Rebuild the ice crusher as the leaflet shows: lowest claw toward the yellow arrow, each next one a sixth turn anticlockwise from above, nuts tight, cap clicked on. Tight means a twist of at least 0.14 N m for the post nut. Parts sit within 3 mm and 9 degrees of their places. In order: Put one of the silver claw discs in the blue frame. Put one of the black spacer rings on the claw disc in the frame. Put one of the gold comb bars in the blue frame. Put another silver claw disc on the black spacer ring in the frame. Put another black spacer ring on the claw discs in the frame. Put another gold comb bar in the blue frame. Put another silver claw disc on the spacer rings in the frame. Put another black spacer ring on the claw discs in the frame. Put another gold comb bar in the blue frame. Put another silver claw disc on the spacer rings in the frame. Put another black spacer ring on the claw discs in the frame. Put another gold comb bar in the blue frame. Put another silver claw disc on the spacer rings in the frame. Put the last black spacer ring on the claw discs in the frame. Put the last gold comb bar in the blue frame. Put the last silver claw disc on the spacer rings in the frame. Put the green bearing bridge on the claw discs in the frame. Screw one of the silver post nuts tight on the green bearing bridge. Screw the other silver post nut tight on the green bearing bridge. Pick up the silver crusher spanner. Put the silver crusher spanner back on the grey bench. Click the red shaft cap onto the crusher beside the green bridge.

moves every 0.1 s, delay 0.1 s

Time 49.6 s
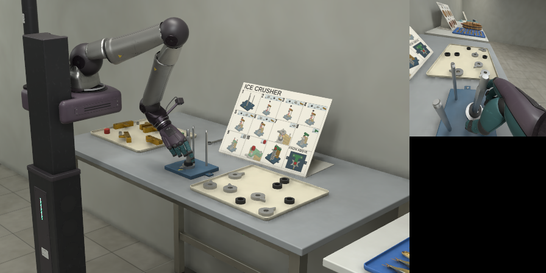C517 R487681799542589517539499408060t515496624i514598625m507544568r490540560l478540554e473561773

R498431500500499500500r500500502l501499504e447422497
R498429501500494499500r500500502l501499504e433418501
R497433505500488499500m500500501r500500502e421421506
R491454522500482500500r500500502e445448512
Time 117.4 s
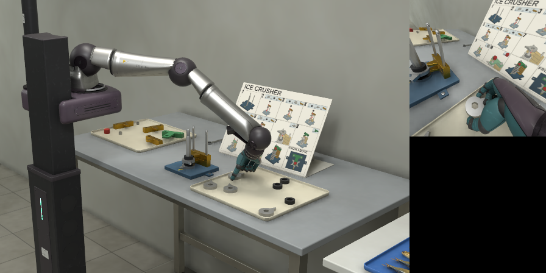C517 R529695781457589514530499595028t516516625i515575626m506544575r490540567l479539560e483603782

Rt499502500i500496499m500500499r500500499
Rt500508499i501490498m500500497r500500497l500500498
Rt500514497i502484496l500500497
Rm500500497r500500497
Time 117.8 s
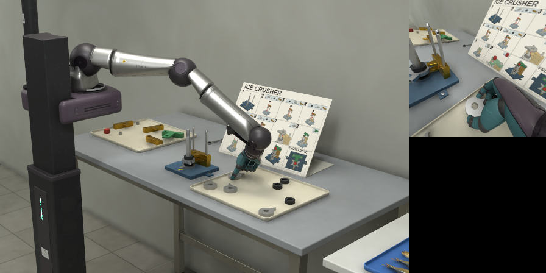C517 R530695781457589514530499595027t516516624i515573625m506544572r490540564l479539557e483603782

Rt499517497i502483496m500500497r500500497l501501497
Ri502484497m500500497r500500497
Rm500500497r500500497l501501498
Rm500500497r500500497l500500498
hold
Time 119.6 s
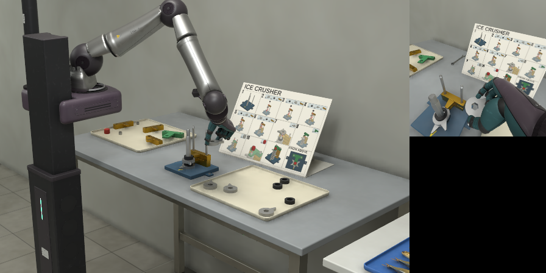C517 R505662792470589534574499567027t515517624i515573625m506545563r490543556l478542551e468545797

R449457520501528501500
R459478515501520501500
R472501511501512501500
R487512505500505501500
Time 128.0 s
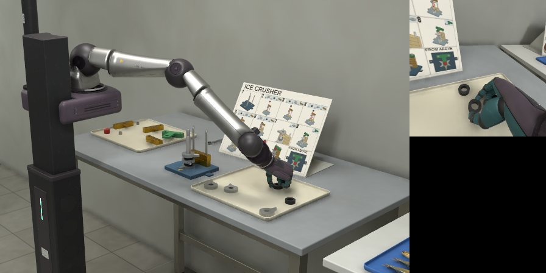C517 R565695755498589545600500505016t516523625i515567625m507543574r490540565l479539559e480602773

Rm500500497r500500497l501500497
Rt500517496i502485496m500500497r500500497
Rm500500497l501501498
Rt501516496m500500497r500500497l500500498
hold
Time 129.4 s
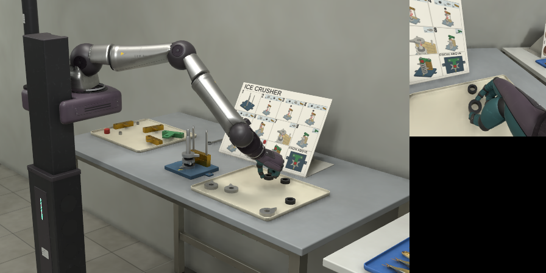C517 R553685762497589545600500507017t515523624i515566625m507544563r490542556l478541551e481579782

R441467533500494500500t502513497i502489497
R441467533500493500500t501514497i502487497
R441467533500493501500t501515497i502485496
R441467533501493501500t501515496i502484495r500500499
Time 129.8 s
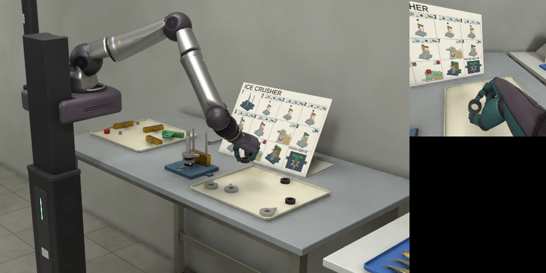C517 R532674774494589545599499514016t515524624i515566625m507545563r490543556l478542551e476558789

R441466533501493501500
R441466532501493500500
R441466532500493500500
R441468532500493500500
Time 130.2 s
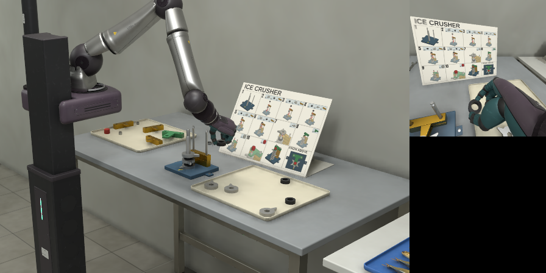C517 R512662785491589544598499521016t515524624i515565625m507545563r490543556l478542551e466542796

R442468532500494501500
R448476528500495501500
R458489522500496501500
R472500515501496501500
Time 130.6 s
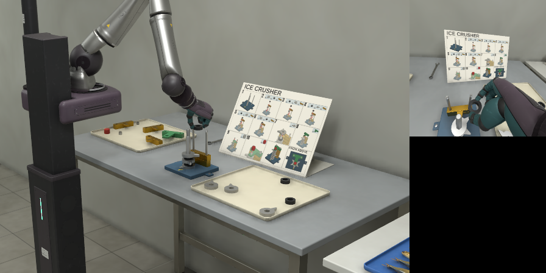C517 R492652797488589543596500528016t515524624i515565625m507545563r490543556l478542551e455530801

R486503507
Rt502511498i502490497m500501499
Rt501507499i501494499
Rm500500501r500500501
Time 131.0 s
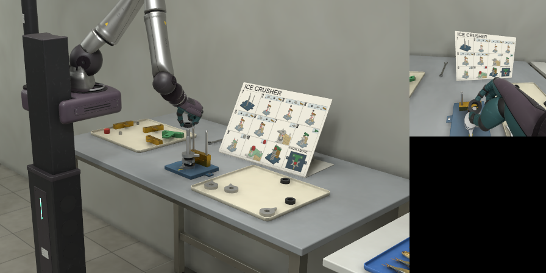C517 R487653799486589544595500530017t516524624i515566625m507545563r490543556l478542551e455530801

Rl500500501
R500501500t501507499
R500504500500500499500
R501507500
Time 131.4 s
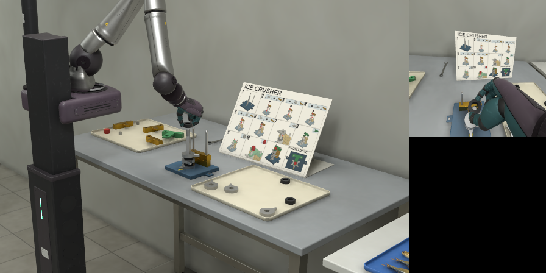C517 R487654799486589544595500530017t516524624i515566626m507545564r490543557l478542552e456530800

R500509500
R500512500
R499516500
R499518500
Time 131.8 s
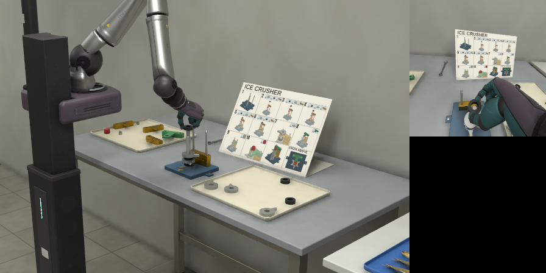C517 R488657799486589544595500530017t516524624i515566626m507545564r490543557l478542552e459534800

R499519500
R499522500
R499528499
R499533500
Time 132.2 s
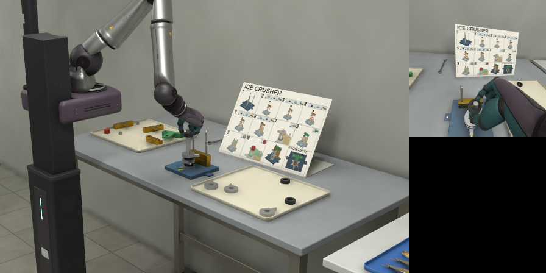C517 R488665800486589544595500530017t516523624i515566626m507545564r490543557l478542552e465541798

R499536500
R499531500
R499523500
R499513500
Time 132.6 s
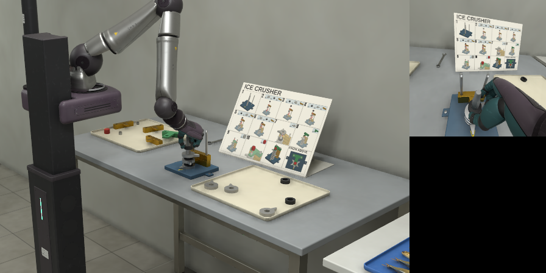C517 R488677799486589544595500531017t516523624i515566626m507545564r490543557l478542552e472551795

hold
hold
Ri501492498
Rt500509498i501490497l501500500
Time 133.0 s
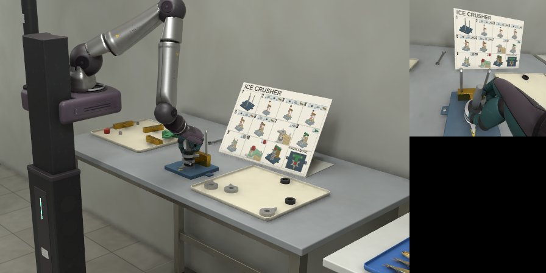C517 R488679799487589544595499530017t516523624i515566625m507545564r490543557l478542552e473552795

Rt500511498i501489497
Rt500506499i501495499
R499499500t500501500i500501500l499500500
Rt500498500i500503500
R499498500t500496500i500504500
R499494500t500492500i500510500m500499503r500499502l501500501
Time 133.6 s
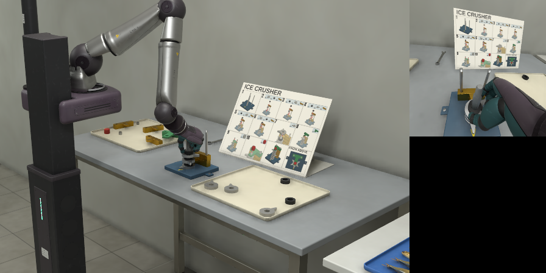C517 R488679799486589544595500530020t516521625i515569625m507545564r490543557l477542552e473552795

R498487500i500508500m500499505r500498503l502497503
R498476500t499498500m500499507r500499503l501499503
R499463500m499500506r500497504l501497504
R499451500m499500505r500498504
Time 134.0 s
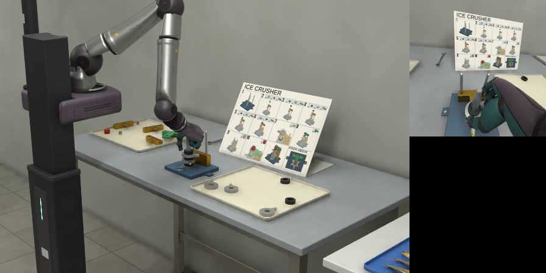C517 R488673799487589544595500530029t515516625i515576625m507543570r490541560l478540554e469545796

R499443500l501499503
R498445500m500500502r500500502
R499453500r500500502
R499468500l500500501
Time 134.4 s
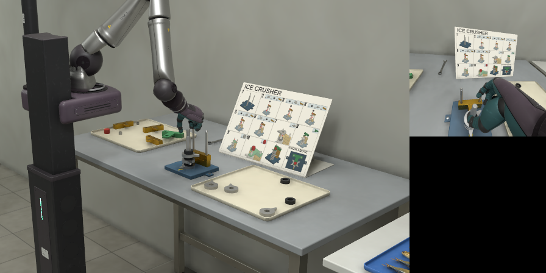C517 R488654800487589543595499530028t515517625i515577625m506543574r490539564l479538558e454529800

Rr500501502l500500501
R499494500500500501500
Rl500501501
hold
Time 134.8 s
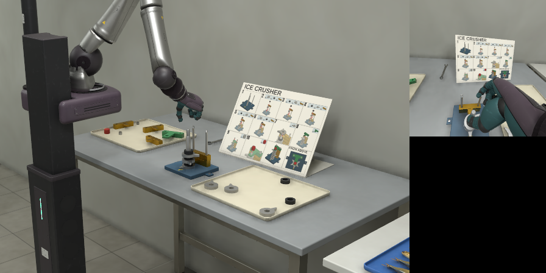C517 R488648800486589543595500530028t515517625i515577625m506544574r490540566l479539559e450526801

R499500499
hold
hold
R500501499
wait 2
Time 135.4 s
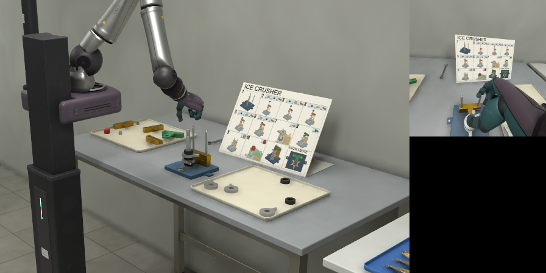C517 R488649799486589543595500530028t515517625i515577625m506544574r490540566l479539559e451527801

hold
R495502508500496500500t500494500i500506500
R491506519500491500500t500482500i500518500
R485513534501483500500t500475500i500524500
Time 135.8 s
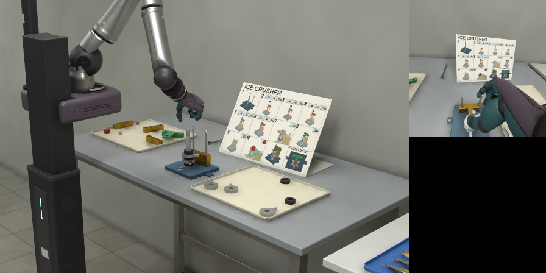C517 R486649802484589543594500534038t515511625i515584626m506544574r490540566l479539559e451527802

R480517545501476500500t500479499i500519499
R477520552501470500500t500487498i500512498
R477520555501466500500
R477520554501464500500
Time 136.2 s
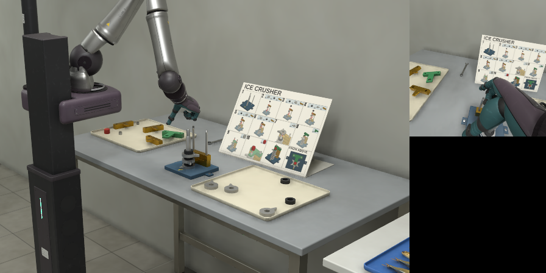C517 R479656819471589536577500563069t515489623i515603624m506544574r490540566l479539559e456531808

R478519552500463500500
R478518550500463500500
R478518549500464501500
R478518549501464501500
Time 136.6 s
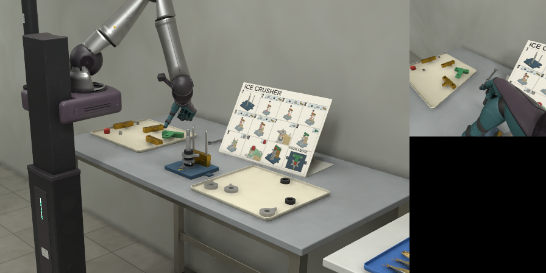C517 R470664839456588517536500593070t515488623i515604624m506544574r490540566l479539559e460537818

R478518549501464501500
R478517549500463500500
R477517549500463500500
R476518551500463500500
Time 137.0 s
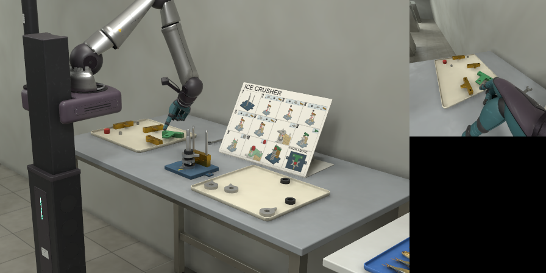C517 R463670854452588498497500600070t515488623i515604624m506544574r490540566l479539559e460544833

R475520553500464501500
R473521556500465501500
R472522556500466500500
R475522548500471500500e487531540
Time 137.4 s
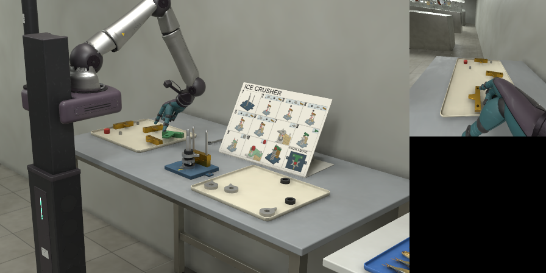C517 R454677872457587477454500589070t515488623i515604624m506544574r490540566l479539559e456554851

R481521536500478500500
R490514519500488500500
R496507507501495500500
hold
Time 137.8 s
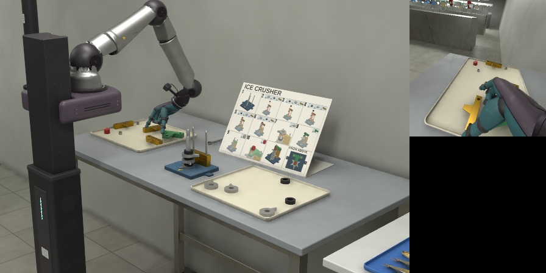C517 R450683882462587469437500578070t515488623i515604624m506544574r490540566l479539559e454562859

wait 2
R500499499
hold
R501498499
hold
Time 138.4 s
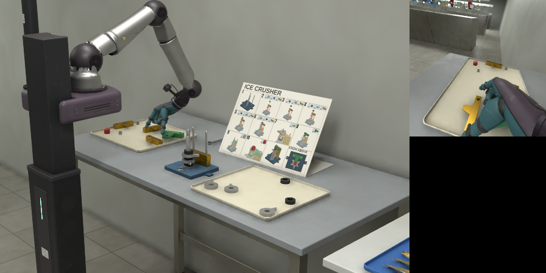C517 R450683882462587470437500578070t515488623i515604624m506544574r490540566l479539559e454562858

hold
hold
R499508499
R498517500
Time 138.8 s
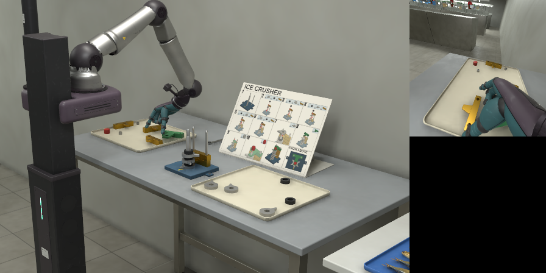C517 R450683882462587470437500578070t515488623i515604624m506544574r490540566l479539559e454562858

R498524500
R499523500
R499518499
R499512498
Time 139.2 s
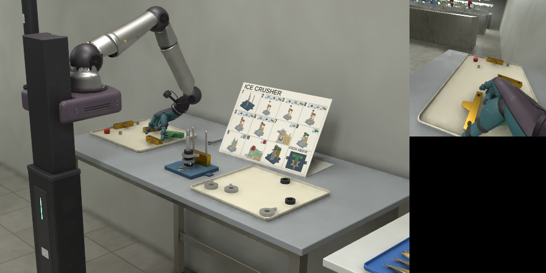C517 R449691882462587469437500578070t515488623i515604624m506544574r490540566l479539559e456569860

R500506499
hold
R500500499
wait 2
Rt500511501i500490501
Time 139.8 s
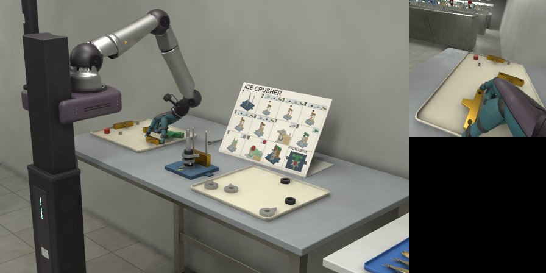C517 R449693882462587470437500578070t515488623i515604624m506544574r490540566l479539559e456570861

hold
Rt500505501i500498501
Rt501512503i501490503m500500499r500500499l500500499
Rt501523504i501476504m500500497r500500497l500500497
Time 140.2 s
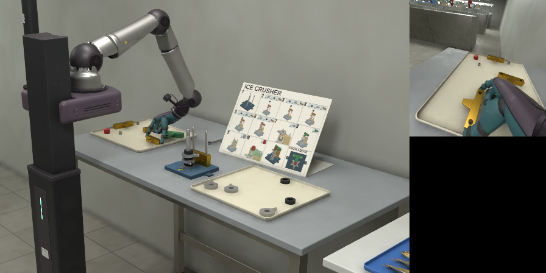C517 R449693882462587470437500578065t515493624i515602625m506544574r490540566l479539559e456570861

Rt501533503i501465503
Rt502536502i501469502m500500497r500500497l501501497
R500501498i501472502m500500497r500500497l501501498
Rt502537503i500474502m500500497l501501498
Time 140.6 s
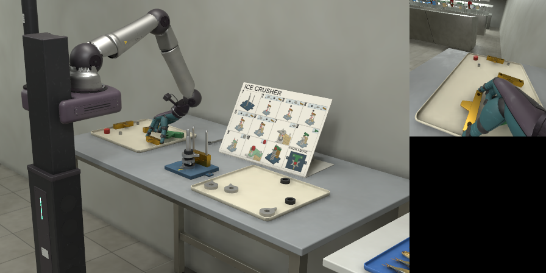C517 R449693882462587470437499578065t515489623i516596627m506544570r490540562l479540555e456570860

Rm500500497r500500497l500500498
hold
Rt502537503m500500497r500500497l500500498
R501497496
R504489492m500500497r499501498l500501498
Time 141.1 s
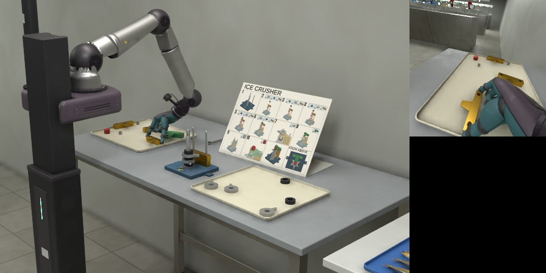C517 R449693882462587470437499578065t515490623i516596626m506544566r491540558l479540553e456570860

R510479483
R518470472
R525468461499499500500t501527500i501482499m500501498r500501499l500501499e507475478
R531465453t499495498i500504497m500500510r500499509l501498508
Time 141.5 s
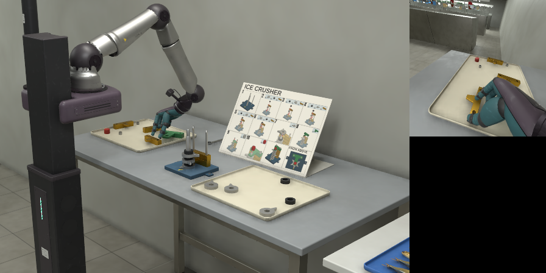C517 R455684874462587470437500578015t516525627i516566628m506544564r490541557l478541551e457563856

R533464449500498500500t499477498i499524497
R529469456t499475498i499524497
R517481473i499520498r500500502l500500502
Rm500500501
